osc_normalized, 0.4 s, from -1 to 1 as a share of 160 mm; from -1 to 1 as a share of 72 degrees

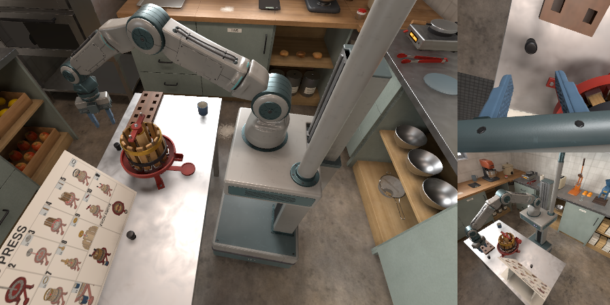R 701 -4 166, -6 9 -99, -88 -47 1, 50. Base. Camera 101 567 840, 9 -60 -80, -99 -17 1

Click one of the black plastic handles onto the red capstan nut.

[0.018, -0.006, -0.489, 0.003, -0.005, 0.016, 0.08, 0.000, 0.000, 0.000]
